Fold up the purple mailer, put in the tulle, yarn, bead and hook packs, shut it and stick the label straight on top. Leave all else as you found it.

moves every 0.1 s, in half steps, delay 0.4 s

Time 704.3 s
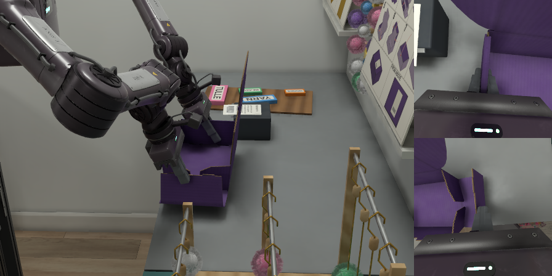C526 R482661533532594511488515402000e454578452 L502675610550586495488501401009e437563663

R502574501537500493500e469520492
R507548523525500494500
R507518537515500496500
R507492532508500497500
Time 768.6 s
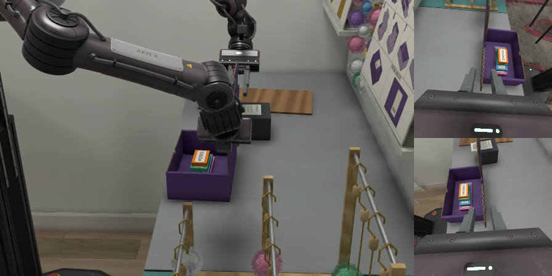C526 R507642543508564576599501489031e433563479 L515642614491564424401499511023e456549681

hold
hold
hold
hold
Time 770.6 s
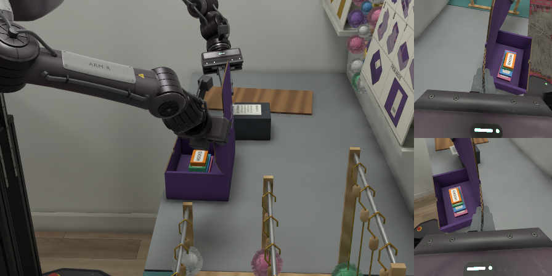C526 R502642544536564568591493458002e414566467 L509642615520563425402507480002e441551696

R486506506500536496500 L482506496500464496500
R488506507501536494500 L485508495498464495500
R487508509501536494500 L485508495497464496500
R489506510503536495500 L487508494497464496500
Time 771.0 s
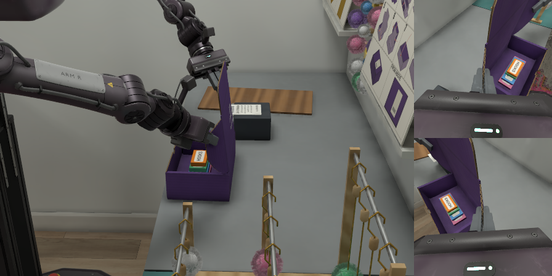C526 R498643545557561555575489435002e404569465 L506643614543560433412511453002e433552701

R489506508504536497500 L488508492496464498500
R491506509504536497500e497536530 L488508492496466498500e508528484
R491506509504536497500 L488508492496466500500
R493506510504536495500 L489510490494464499500
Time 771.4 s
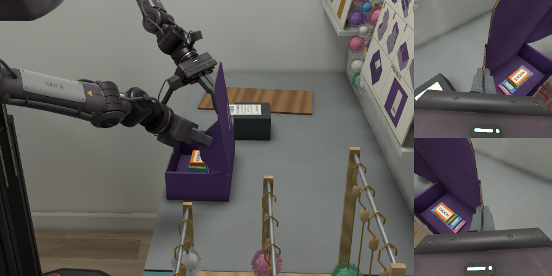C526 R496643547571558541557489418002e398574467 L503643613560557444427511433002e430557701

R493506510506536496500 L489510490494464499500
R493506510506536496500 L492508489494466499500
R496506509508536497500 L494508488493466501500
R496506509508536497500 L494508488491466500500
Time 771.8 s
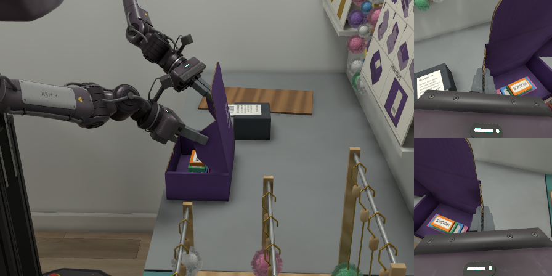C526 R494644550582554520529492404002e396583474 L500644611576553462451508413002e430564697

R497506510508536497500 L494508488491466500500
R497508507508532497500 L494510488491468500500e508542446
R488514506506520492500 L486518493492480494500e504530460
R479522501503508488500 L479526499494494490500
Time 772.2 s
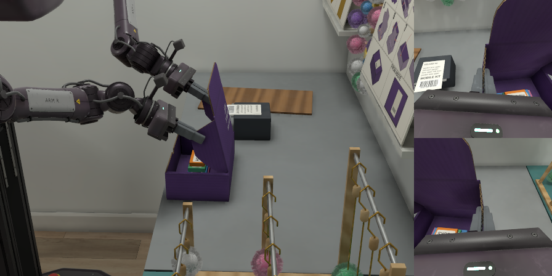C526 R493645552587550500502497400002e395593487 L499645609585550481477503403002e431575689

R476528499502502487500 L475532501496502489500
R476530499500500487500 L475534501496502489500e475522488
R478532500500500487500 L478534500496502489500e464528487
R480532499501500489500 L479536501497502488500e460526485
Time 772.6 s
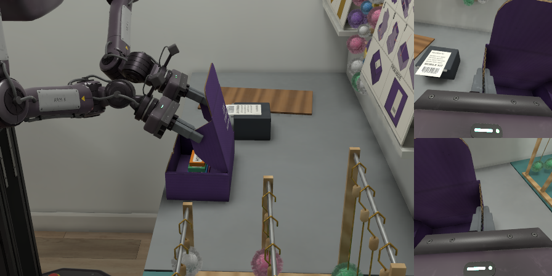C526 R492645554587547484481503402002e395600501 L497645607588547497498497400002e431585677

R483534498499500488500 L482536500497502488500e462524486
R483534498499498488500 L484538501498504490500e462520486
R486536498497496488500e481506522 L486540502499506488500e463520484
R488538497496496489500 L488542501501506489500e466520479
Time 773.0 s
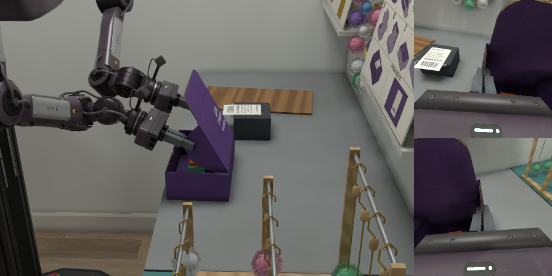C526 R486651555593534484481506402003e392602504 L492651608594535496497495400003e425591674

R490538497496498489500 L491544500501504489500e466520475
R495536497498500490500 L495540502500504491519e469518472
R499524497500500496500 L497530501e482508487
R501512498 L500518500499502502500
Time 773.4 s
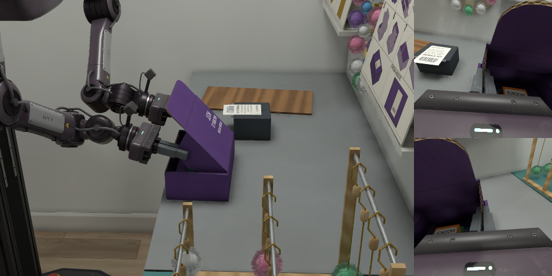C526 R483657555596523486485506401003e390603509 L488657608597523493494495400003e416596669

hold
hold
hold
hold
